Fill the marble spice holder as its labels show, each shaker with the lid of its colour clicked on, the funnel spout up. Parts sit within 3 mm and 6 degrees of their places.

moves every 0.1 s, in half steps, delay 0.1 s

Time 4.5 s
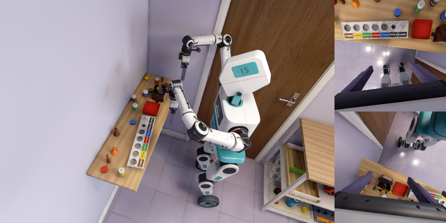C550 R554764567500600500497500400128e622709596 L534781478500600500503500600128e560725409

hold
B500500504
B500500513
B500500525
L500500498 B500500537
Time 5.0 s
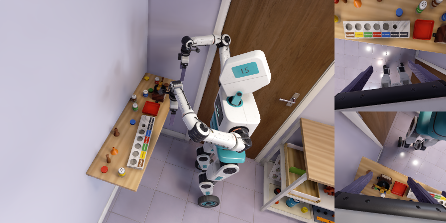C550 R550765564500600500501500400128e617709595 L534781474500600500499500600128e563725406

R498500498 B500500548
L500500498 B500500558
R500500498 L500500498 B500500565
B500500570
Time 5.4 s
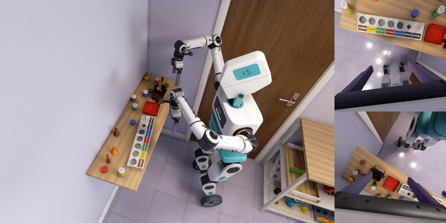C550 R537765546500600500518500402128e597709589 L536781455500600500482500598128e577725393

R500500498 B500500573
B500500574
B500500573
B500500569
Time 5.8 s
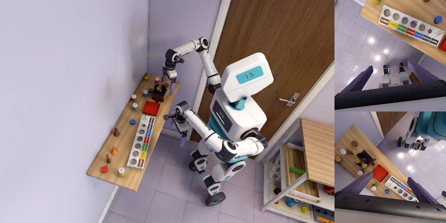C550 R524765519500600500540500408128e573709575 L544781431500600500460500592128e598725380

B500500563
B500500556
B500500546
R500500502 B500500535
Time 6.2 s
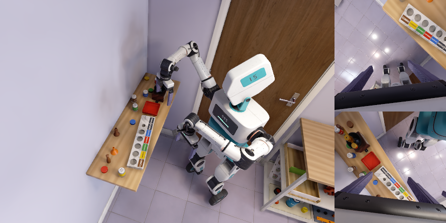C550 R518765498500600500555500417128e557708561 L554781414500600500444500583128e616725373

B500500524
B500500512
R501500504 L498500502 B504500502
B513500499
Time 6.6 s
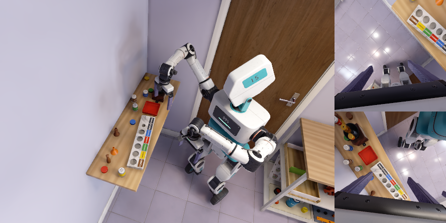C550 R518764492500600500559500419128e553709557 L556781410500600500441500580128e620725372

B524500500
B535500500
B545500500
B552500501
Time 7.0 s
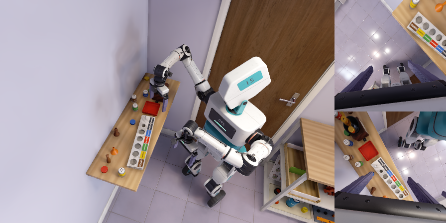C550 R506764484500600500559500419128e541709549 L544781402500600500441500580128e608725363

B558500501
B562500501
B564500500
B563500500
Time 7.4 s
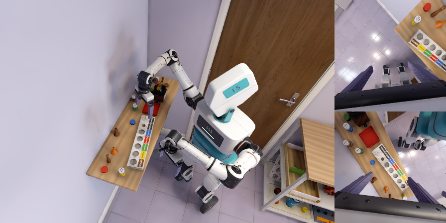C550 R484765467500600500559500419128e519709533 L522781385500600500440500580128e586725347

R500500500 B561500501
B556500501
B550500500
B542500500
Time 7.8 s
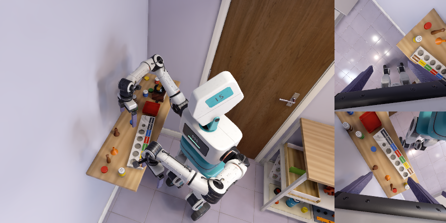C550 R463765452500600500559500419128e498709517 L502781370500600500440500580128e566725332

B533500500
B522500500
B511500500
B502500497
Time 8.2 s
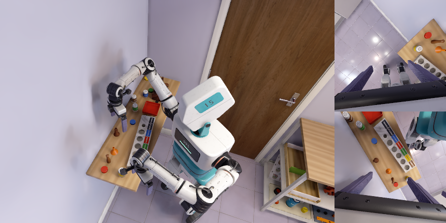C550 R454765445500600500559500419128e490709511 L493781363500600500440500580128e557725325

B499500488
B499500476
B500500464
R498500502 B501500453
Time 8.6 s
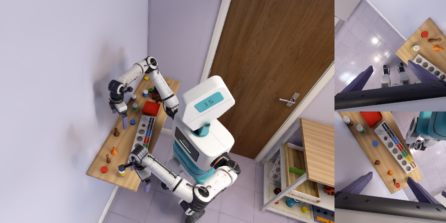C550 R456765454500600500554500416128e496709517 L489781370500600500446500584128e550725327

L500500502 B501500444
R500500502 B500500436
L498500502 B500500430
B500500427
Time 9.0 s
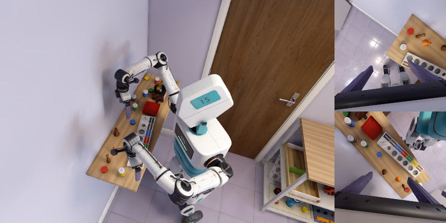C550 R463764478500600500536500407128e514709532 L479781389500600500463500593128e531725336

B500500425
B500500425
R502500502 B500500428
B500500432
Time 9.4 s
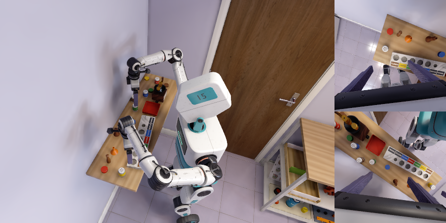C550 R477765504500600500514500401128e539709545 L472781413500600500486500599128e510725350

B500500438
R500500498 B500500446
B500500455
B500500466
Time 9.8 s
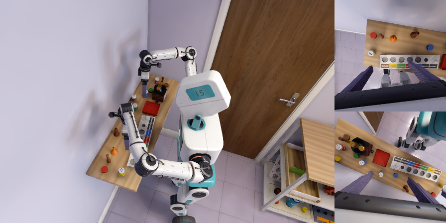C550 R491765521500600500497500400128e559709550 L470781432500600500503500600128e497725363

R498498498 L500500498 B500500477
B500500489
R498500498 L499500496
hold
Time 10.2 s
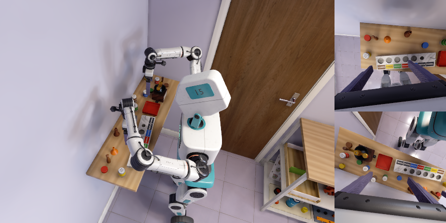C550 R495764525500600500492500400128e564709551 L471781437500600500507500600128e494725366

hold
R500500500
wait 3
R500500502
R501498506500504500500
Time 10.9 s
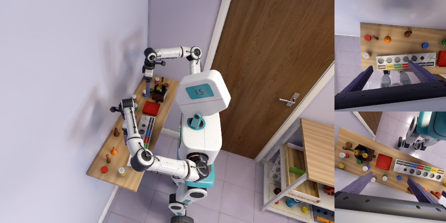C550 R495764525500600500492500400128e564709551 L471781437500600500507500600128e494725366

R502496512500510502500
R505496518501514504500
R506494525501520504500
R506492531501526504500e523502503
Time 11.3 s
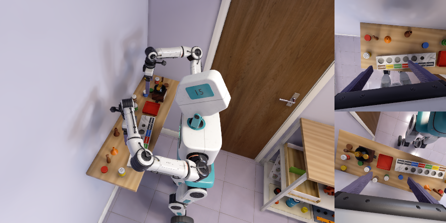C550 R495764528498600500484500401128e567710552 L471781437500600500507500600128e494725366

R509492537501530506500e529502504
R512492543501536506500e531506508
R515492548501540506500e534510509
R518494552499544508500e536514509
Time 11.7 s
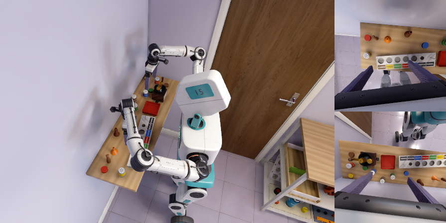C550 R498762536494600501459499409128e574711554 L471781437500600500507500600128e494725366

R520496556497548508500e540518510
R522498557495552509500
R525500559495554507500
R527506559493556507500
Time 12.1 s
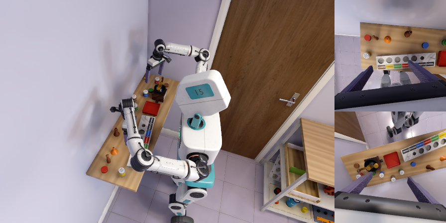C550 R502761549488599501428492431128e583717557 L471781437500600500507500600128e494725366

R526510557491560507500
R528516555489562506500
R527520551487562506500e532540514
R525526549487560506500e529548516
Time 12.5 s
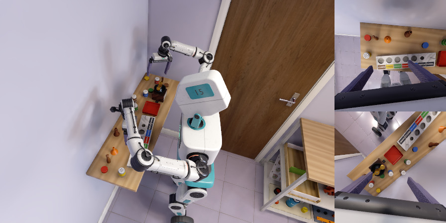C550 R508764562483598500406483471128e591725560 L471781437500600500507500600128e494725366

R520532544484560504500e522548515
R518534538484560502500e516548514
R513536533484560500500e512548512
R506540527482560501500e506550513
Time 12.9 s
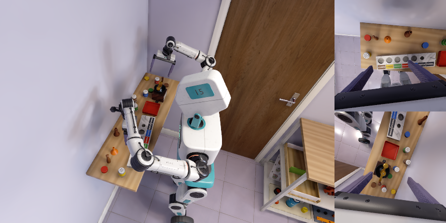C550 R512771571478598496404479519128e595737563 L471781437500600500507500600128e494725366

R501542520482558499500e500552514
R496540515482554499500e492548513
R490538512483552496500e488546512
R485536508485550496500e480544513
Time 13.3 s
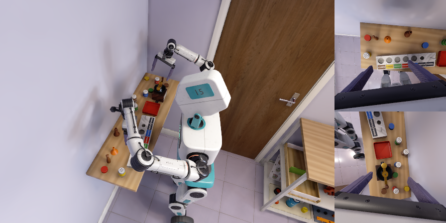C550 R512780575476597492422486561128e594748566 L471781437500600500507500600128e494725366

R480532503487548496500e479538511
R478528501487546496500e477530509
R476524499489544495500e475530510
R473518498491544495500e471524508
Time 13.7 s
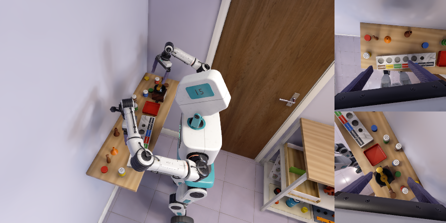C550 R508787576476597491449496586128e589755568 L471781437500600500507500600128e494725366

R471512498493542495500e471514508
R471510498495538497500e471510508
R471506498496536499500e473508506
R476502499498536498500e474506504
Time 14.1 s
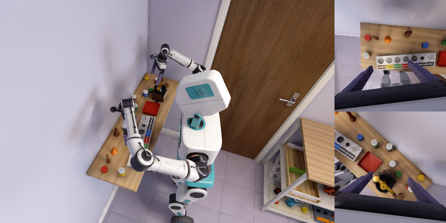C550 R501790575477597493478502598128e583758569 L471781437500600500507500600128e494725366

R476498499500534498500e474502504 Le498502500
R478494501500530498500e478498501
R480492503500528500500e480494501
R484494502502526500500
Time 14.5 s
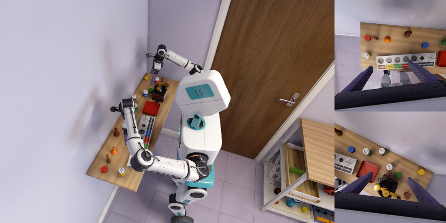C550 R496789575477597498503503600128e577758570 L471781437500600500507500600128e494725366

R484492502502524500500
R486490504502520500500
R488492504502518500500
R492492503502516502500
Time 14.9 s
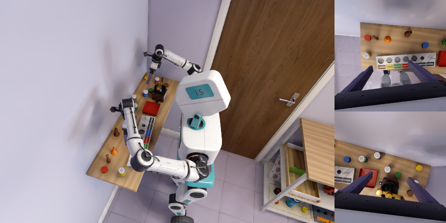C550 R493787576478597504521501598128e574757570 L471781437500600500507500600128e494726366

R494494503502512502500
R496496503502508500500
R496496503
R498498500500502500500
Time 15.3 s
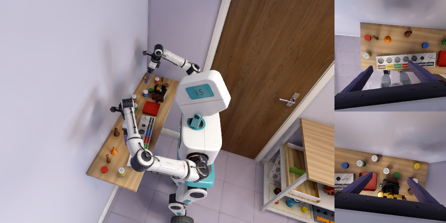C550 R492786577478597507529500596128e572756570 L471781437500600500507500600128e494726366

hold
hold
hold
R493510497500500500460 L498500488
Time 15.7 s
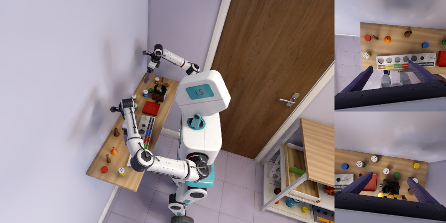C550 R491786577478597507530500595128e572756570 L471781437500600500507500600128e494726366

R487522492500500500460 L498500472
R482538488500502500460 L497500450
R480556487500502502460 L494500432
R480574489500502502465 L494500416
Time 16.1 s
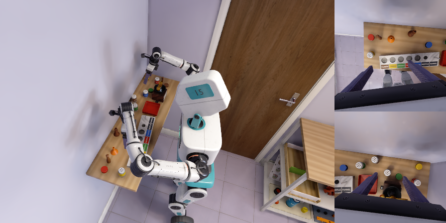C550 R488794574478597507531500595088e573757570 L470781426500600500507500600128e495727357

R484586490 L495500406e521506420
R491582493 L492500402
R495568497 L492498400
R498548498 L494500400
